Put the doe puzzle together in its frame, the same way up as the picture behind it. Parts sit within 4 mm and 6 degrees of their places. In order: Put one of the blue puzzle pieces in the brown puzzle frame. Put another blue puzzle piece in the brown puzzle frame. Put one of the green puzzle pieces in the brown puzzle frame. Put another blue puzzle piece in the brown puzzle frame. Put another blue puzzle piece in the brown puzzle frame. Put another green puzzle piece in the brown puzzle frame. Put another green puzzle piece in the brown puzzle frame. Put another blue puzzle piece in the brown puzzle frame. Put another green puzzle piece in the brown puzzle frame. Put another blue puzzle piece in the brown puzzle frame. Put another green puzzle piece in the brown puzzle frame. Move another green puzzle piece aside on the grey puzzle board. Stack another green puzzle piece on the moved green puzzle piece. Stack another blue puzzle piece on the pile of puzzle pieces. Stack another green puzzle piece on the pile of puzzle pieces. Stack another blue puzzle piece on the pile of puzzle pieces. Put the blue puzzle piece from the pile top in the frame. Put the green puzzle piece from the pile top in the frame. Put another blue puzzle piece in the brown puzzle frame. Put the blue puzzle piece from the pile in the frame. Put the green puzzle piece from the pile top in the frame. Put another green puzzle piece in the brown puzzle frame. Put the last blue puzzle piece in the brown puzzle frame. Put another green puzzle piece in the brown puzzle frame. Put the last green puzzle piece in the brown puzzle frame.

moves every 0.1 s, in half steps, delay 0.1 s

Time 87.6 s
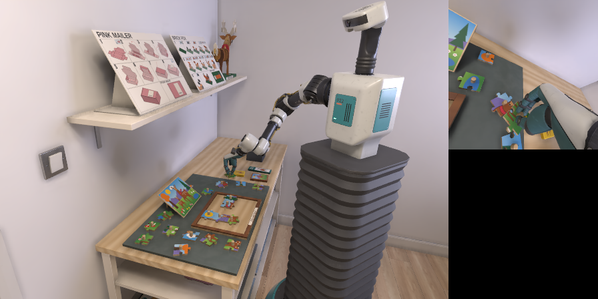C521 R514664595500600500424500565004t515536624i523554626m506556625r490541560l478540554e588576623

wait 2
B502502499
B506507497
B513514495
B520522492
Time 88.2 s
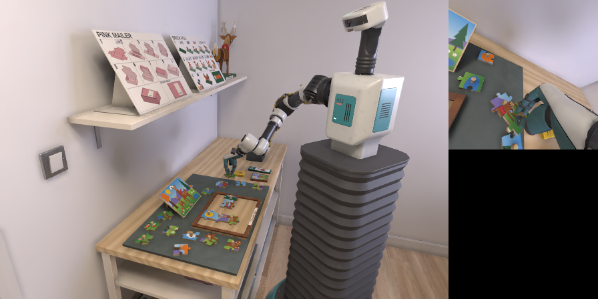C521 R514664595500600499424500565004t515536624i523554626m506556625r490541560l478540554e588576622

B527529489
B533535486
B538541484
B542546483
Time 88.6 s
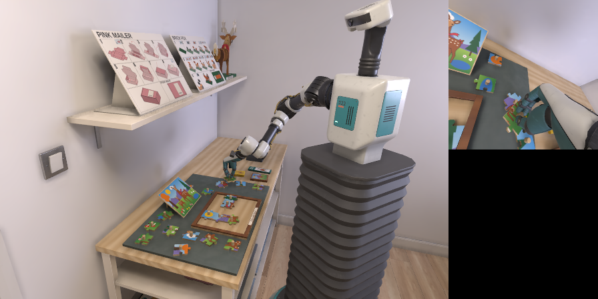C521 R513664585500600500426500567004t515536624i523554626m506556625r490541560l478540554e588577608

B545549482
B548551480
B549551479
B549552479
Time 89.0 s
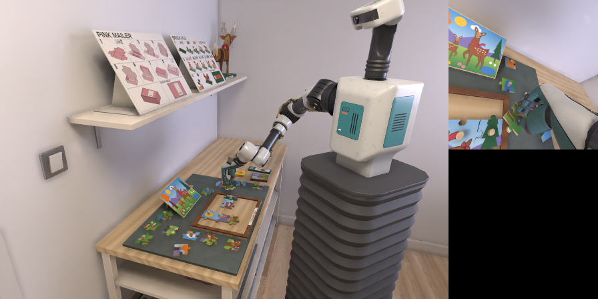C521 R510664562500600500430500571004t515536624i523554626m506556625r490541560l478540554e587577584

B547551480
B545548482
B542545483
B538541484
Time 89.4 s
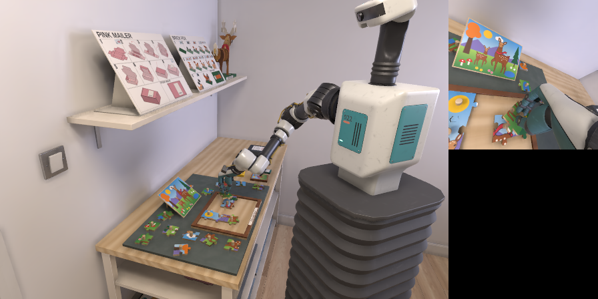C521 R506664541500600500434500575004t515536624i523554626m506556625r490541560l478540554e584576558

B533535486
B527528489
B520522492
B513515494
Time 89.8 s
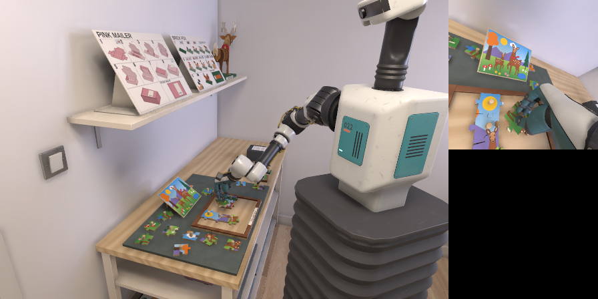C521 R503664527500600500437500577004t515536624i523554626m506556625r490541560l478540554e581576540

B506507497
hold
hold
hold
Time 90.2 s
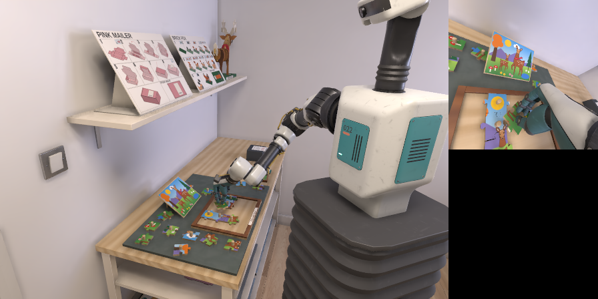C521 R502664522500600500438500578004t515536624i523554626m506556625r490541560l478540554e581576535

hold
hold
hold
hold
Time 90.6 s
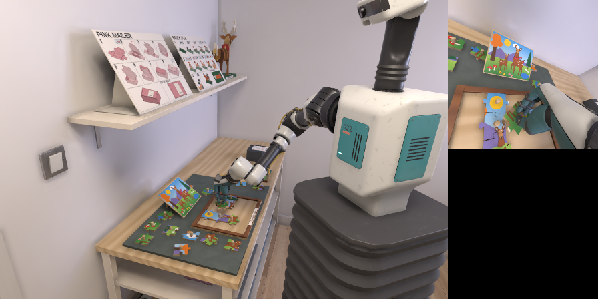C521 R502664522500600500438500578004t515536624i523554626m506556625r490541560l478540554e581576535

hold
hold
R519498482500512500500
R539498468500526500500
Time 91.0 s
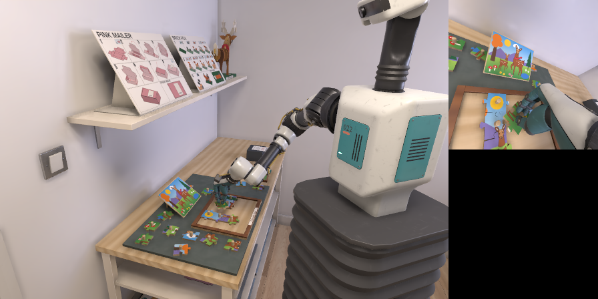C521 R502664522500600500438500578004t515536624i523554626m506556625r490541560l478540554e581576535

R559500452500544500500
R567502449502558499500
R573506443500566500500
R576508440500568500500
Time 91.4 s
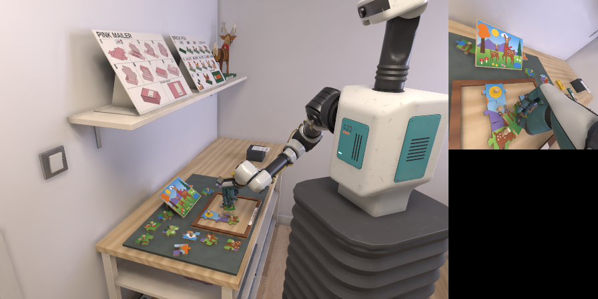C521 R512665515500600500461500592004t515536624i523554626m506556625r490541560l478540554e593594524

R567516445500558500500
R544528462501534497500
R520536484501512497500
R505526496
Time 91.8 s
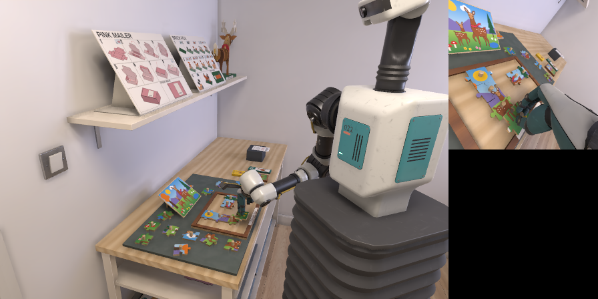C521 R524667505499600500496500600004t515536624i523554626m506556625r490541560l478540554e603612503

R499512498
hold
hold
hold
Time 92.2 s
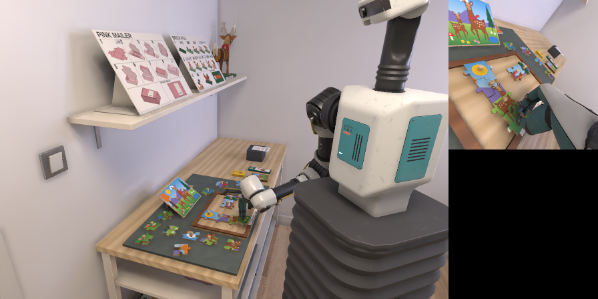C521 R526672504500600500498500600004t515536624i523554626m506556625r490541560l478540554e603613500

hold
R499498498
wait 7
R499498496504502500500
R498500494505502502500
R498502494
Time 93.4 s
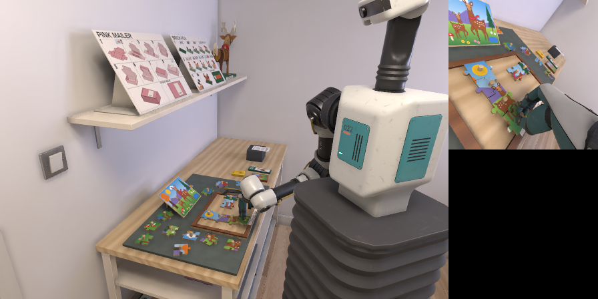C521 R526672505500600500498500600004t515536624i523554626m506556625r490541560l478540554e604614499

R499504496
R499504498
hold
hold
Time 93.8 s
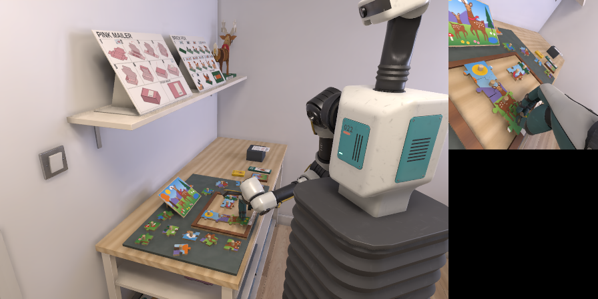C521 R525673504499600502499498600004t515536624i523554626m506556625r490541560l478540554e604615497

hold
R501498497
hold
R498498501
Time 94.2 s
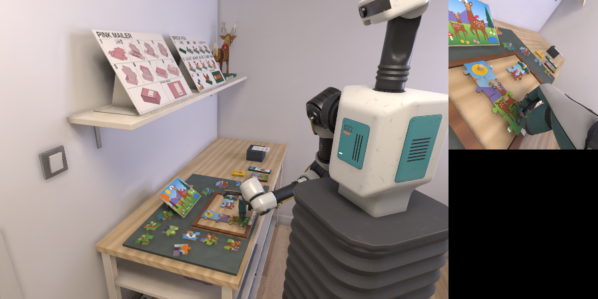C521 R526673504499600502499498600004t515536624i523554626m506556625r490541560l478540554e604615497

R496498500
R495498498
R497498493
R502498495
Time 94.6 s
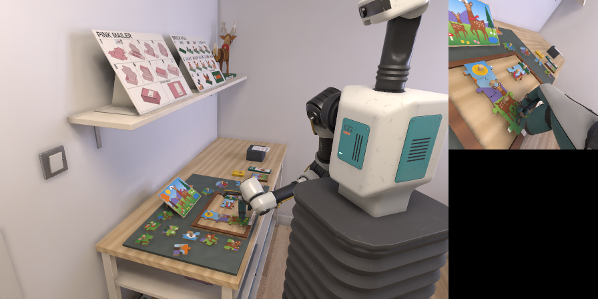C521 R525673504499600502499498600004t515536624i523554626m506556625r490541560l478540554e604615497

R503500497
R499502498
R497504497
R497504497
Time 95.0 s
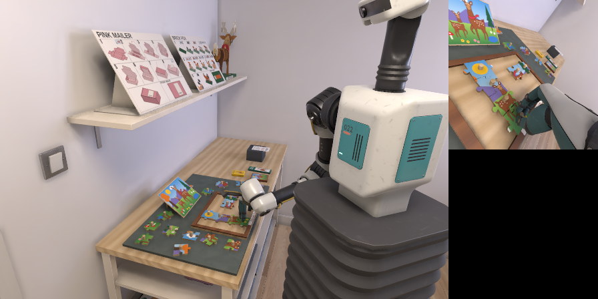C521 R525674504499600502499498600004t515536624i523554626m506556625r490541560l478540554e604615496

R499502498
R499500498
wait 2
Rt500503499m500498499
Rt500501500i500499500m500499500
Rt500498500i500502500m500502500
Rt500496500i500504500m500504500
Rt500492500i501513501m500509500r500500501l500500501
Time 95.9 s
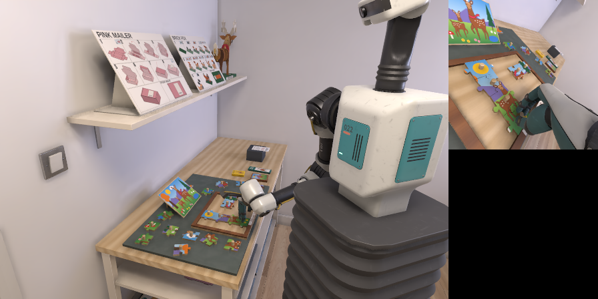C521 R525675504499600502499498600006t515535625i523554626m506557626r490541560l478540554e604615496

Ri500511500r500499503l500500502
Rt500497500i500506500m500505500r500499505
Rm500501500l500500502
R497490497l500500502
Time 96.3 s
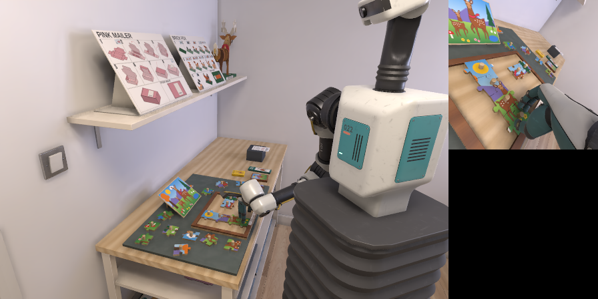C521 R525675504499600502499498600022t515528625i524566626m506565626r490540562l478540556e604615496

R495468498r500500502
R480456497502494499500
R445462495502480499500l501500501
R409480491500464500500
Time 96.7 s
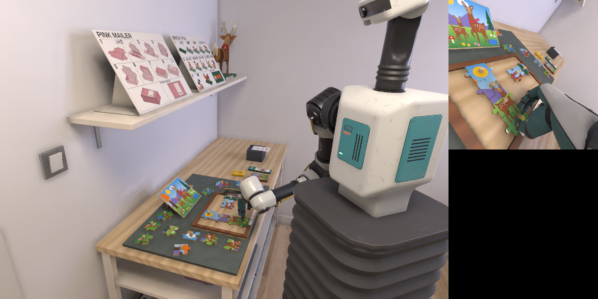C521 R525671504499600502498498600021t515529624i524565626m506565625r490540565l478540558e603615498

R390490490500450500500
R388496491500444500500l500499501
R388496491500442500500
R388496493500442500500
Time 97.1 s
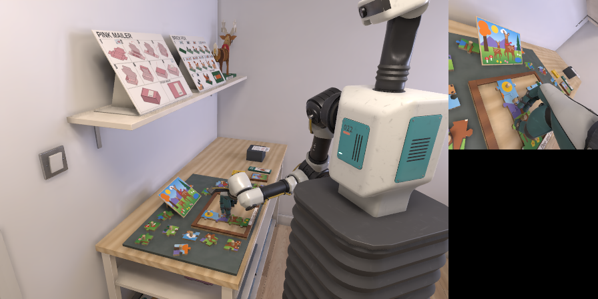C521 R507668503499600502473498596021t515529624i524565626m506565625r490540566l479540558e592617499

R388498493500442500500
R388498491499440498500
R388498491497440499500
R388496491498440501500
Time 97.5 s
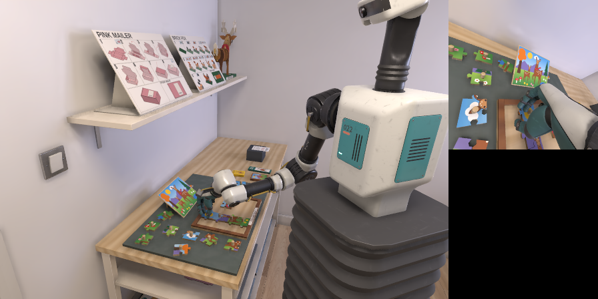C521 R483668502499600501434499575021t515529624i524565626m506565625r490540566l478539559e579617500

R388496493500442500500
R388496491500442500500
R388496491500442500500
R390498492500442500500
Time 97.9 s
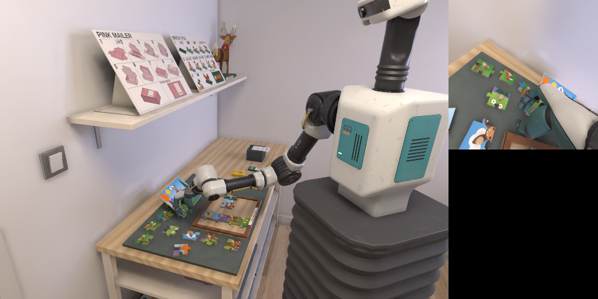C521 R463668500500600500412500548021t515529624i524565626m506565625r490540566l478539559e563615498

R392498491500444500500
R399498493499448503500
R414498492499458503500
R433504493501470502500
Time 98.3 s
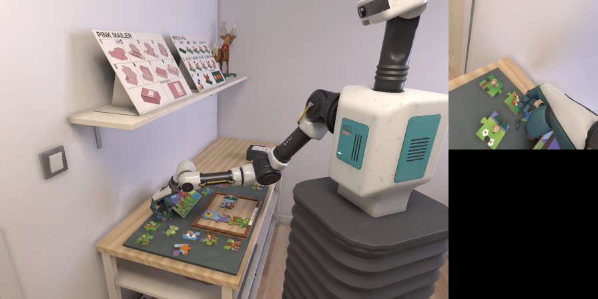C521 R439668499501600500400501507021t515529624i524565626m506565625r490540566l478539559e543611491

R461516493
R485522495
R499514498
R502500499
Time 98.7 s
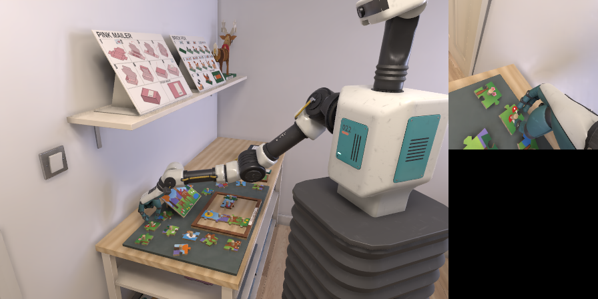C521 R429671498500600500400500493021t515529624i524565626m506565625r490540566l478539559e530605484

hold
hold
hold
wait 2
R506494500
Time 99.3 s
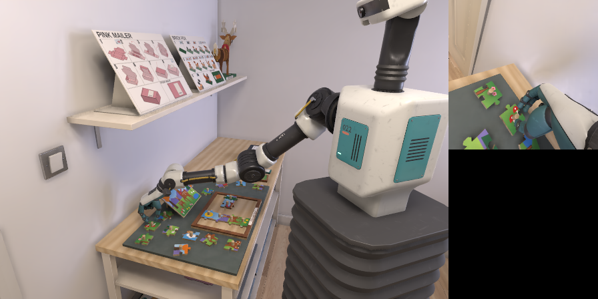C521 R429672498500600500400500494021t515529624i524565626m506565625r490540566l478539559e530605484

hold
hold
hold
R504506499t500504500i500495500m500496500
R506516498t500505500i500494500m500495500
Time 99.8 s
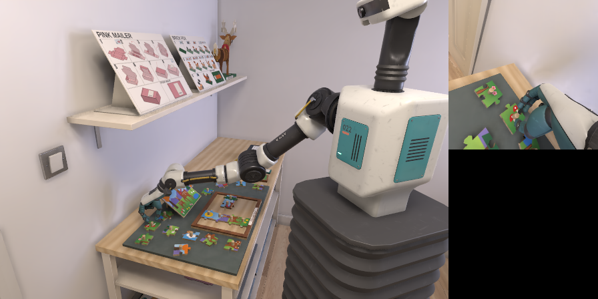C521 R430672498500600500400500494021t515529624i524565626m506565625r490540566l478539559e530605484

R507520497t500505500i500493500m500494500
R506514498t500505500i500493500m500494500
R504508499t500504500i500493500m500494500
Rt500505500i500493499m500494500
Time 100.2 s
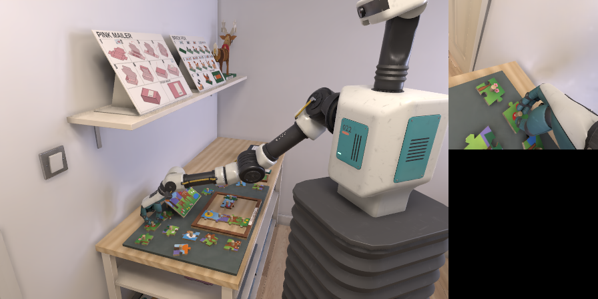C521 R430676498500600500400500494009t515534624i524558626m506559626r490540566l478539559e529605483

Rt500501499i500497499m500499499
Rt500506498i499497498m500498498r500500498l501500499
Rr500500497l501500497
Rt501507498i499497499m500497499
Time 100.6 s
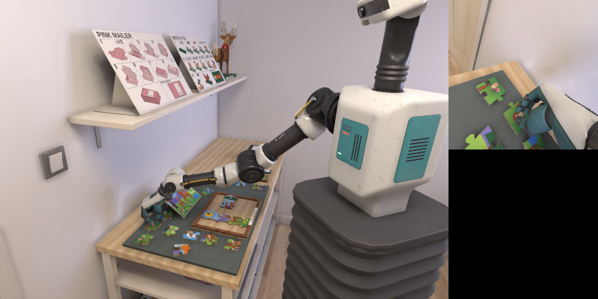C521 R430676498500600500400500494005t515535625i524554626m506556626r490540566l478539559e529604483

Rr500500497
R504492499i499496499r500500497l500500498
R506470498
R513448500500502500500
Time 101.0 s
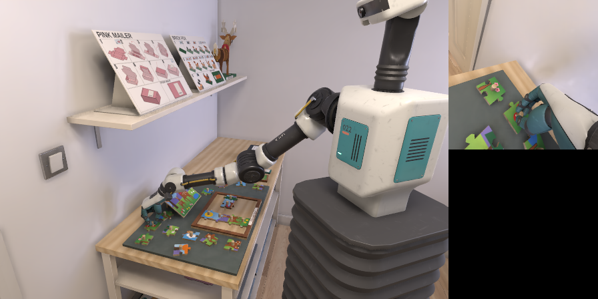C521 R430676498500600500400500494004t515536624i524554626m506556626r490540562l479539556e529605483

R535442497500510500500r500501498l500501499
R560452495500522500500
R586468491500536500500
R603482489500548500500
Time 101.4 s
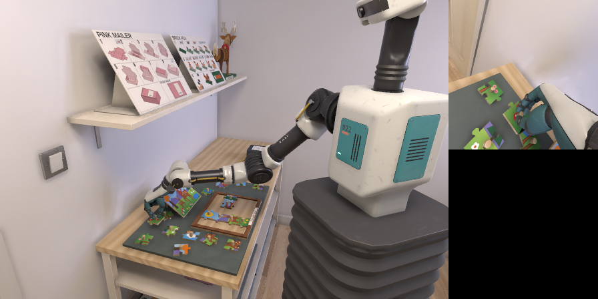C521 R436667498500600500400500500004t515536624i524554626m506556626r490541560l478540554e540609490

R614494490498558501500
R617498488498562501500
R620498489500562500500
R622498489499564498500
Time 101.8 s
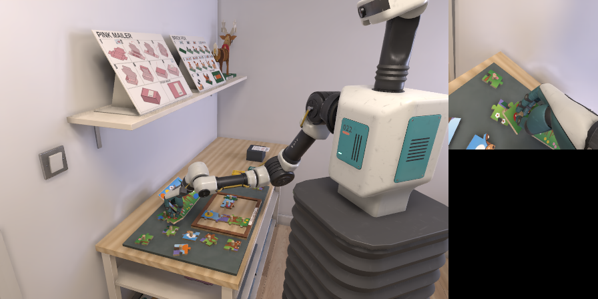C521 R457665496499600500407499536004t515536624i524554626m506556626r490541559l478540554e561616497

R622500489499564498500
R620500489499564498500
R620500489501562497500
R620500489501562497500
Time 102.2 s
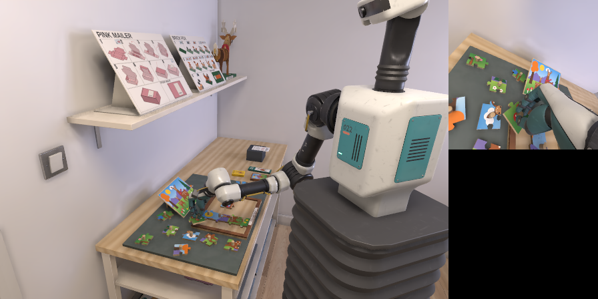C521 R481665494499600500430500571004t515536624i524554626m506556626r490541559l478540554e578619495

R619500487499562498500
R619502487499564498500
R614502490499560498500
R607504490501552497500
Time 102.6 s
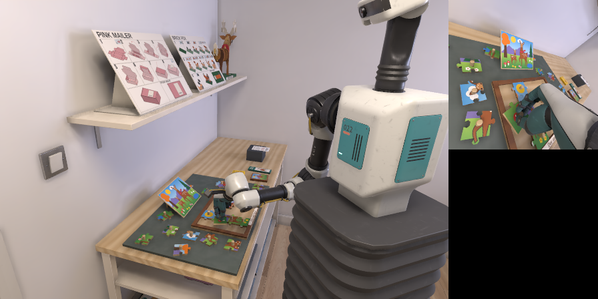C521 R504665493499600499466500594004t515536624i524554626m506556626r490541559l478540554e592622488

R582516491501536497500
R547532493501518497500
R518534496
R503522497
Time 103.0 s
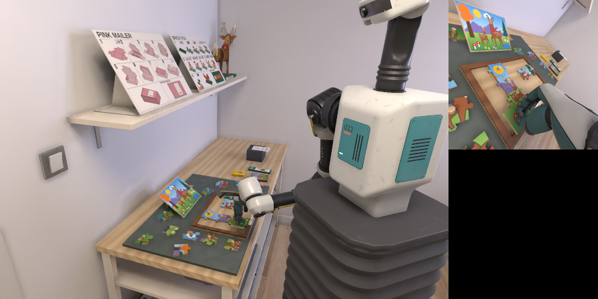C521 R521668491499600500492500600004t515536624i524554626m506556626r490541559l478540554e602622482

R499510498499500498500
hold
hold
hold
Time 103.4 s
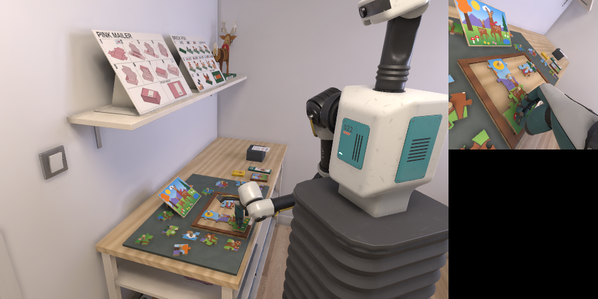C521 R522672491500600500492500600004t515536624i524554626m506556626r490541559l478540554e603622482

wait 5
R497498497
hold
hold
R499498496
hold
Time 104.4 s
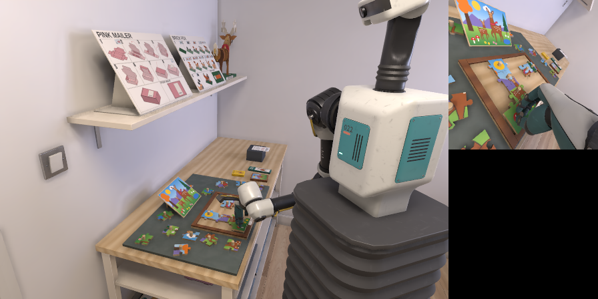C521 R521672491500600500492500600004t515536624i524554626m506556626r490541559l478540554e602622481

hold
hold
R497500497504504499500i499497499m500496498r500501499l500500499
R496504495508506499500
R498506494
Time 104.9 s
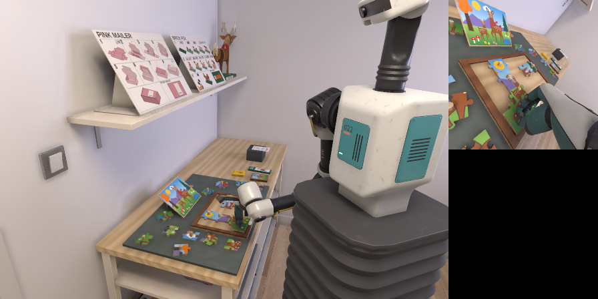C521 R521672491500600501493499600004t515536624i524554626m506556625r490541559l478540554e602622481

R500506496504502499500
hold
R497500499
R499498496
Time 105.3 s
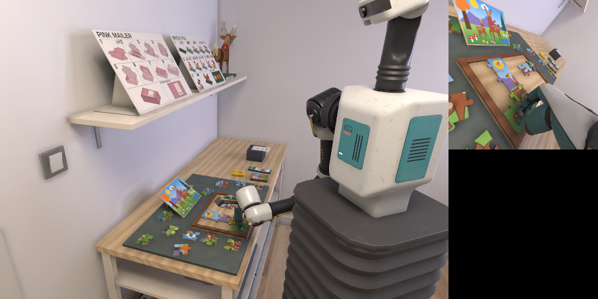C521 R521673491501600504495496600004t515536624i524554626m507556625r490542559l478540553e601623478

hold
R501498497
hold
R498500501
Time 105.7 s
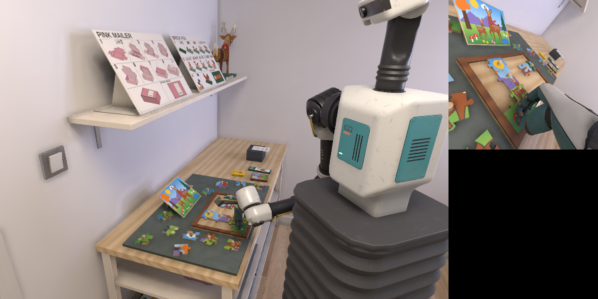C521 R521673491501600504495496600004t515536624i524554626m507556625r490542559l478540553e601623478

hold
R497498497
R498498494
R499500496
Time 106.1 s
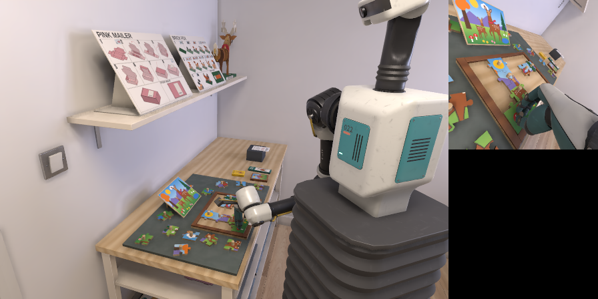C521 R521674491501600504495496600004t515536624i524554626m507556625r490542559l478540553e601623478

R500504500
R500506500
hold
hold
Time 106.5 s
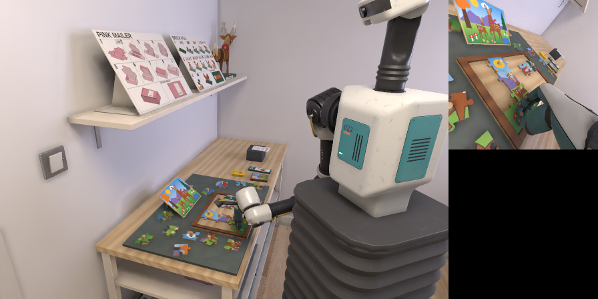C521 R521674491501600504495496600004t515536624i524554626m507556625r490542559l478540553e601623478

R499500498
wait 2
Rt501503499i500498499m500498499
Rt500501500i500500501m500500501
Rt500498500i500502500m500502500
Rt500496500i500504500m500504500
Rt500492500i500510499m500509500r500500502l500500502
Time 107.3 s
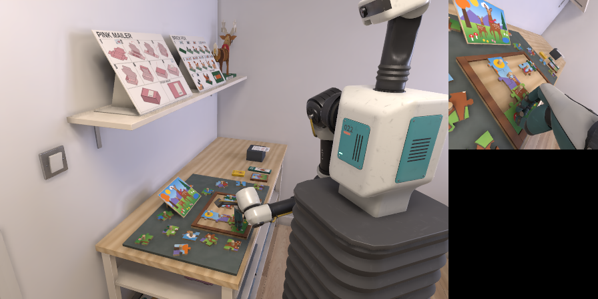C521 R521675491501600504495496600006t515535624i524555627m507557626r490542559l478540553e601623478

Rt500492500i500512499m500509500r500500503l500500503
Rt500497500i500507499m500505500r500500504l500500503
Rl500500503
R499486496i500499500m500499500
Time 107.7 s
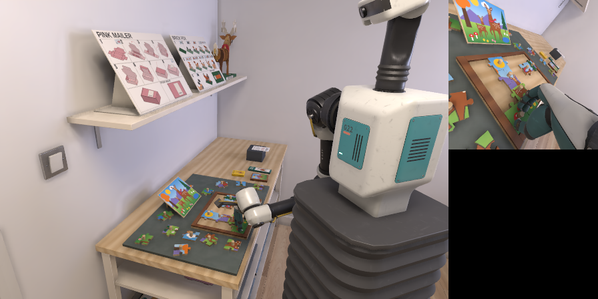C521 R521675491501600504495496600022t515528624i524565625m507565626r490542561l478540555e601623478

R497466497r499500502
R476456488500492500500l501500501
R443464472500480500500r500500502
R413480462500470500500r500499501
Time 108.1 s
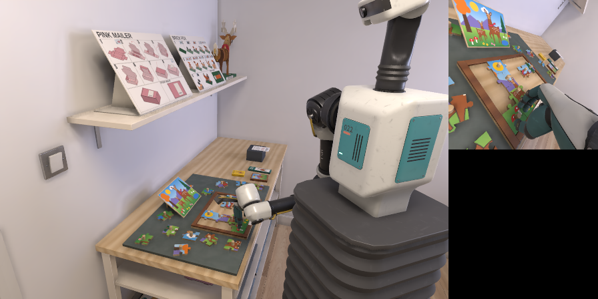C521 R519670490501600504493496600021t515529624i524565625m507565625r490542564l478540558e600623478

R398492461500462500500r500499501l500499501
R394496463498458501500r500499501
R394498463496456501500
R395498460496454500500
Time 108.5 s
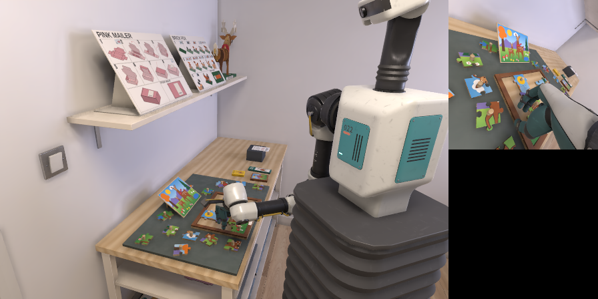C521 R501668483500600503470497595021t515529624i524565625m507565625r490541565l478539559e588626472

R398498457496454500500
R400496450498456501500
R406496443498456501500
R417498437498460501500
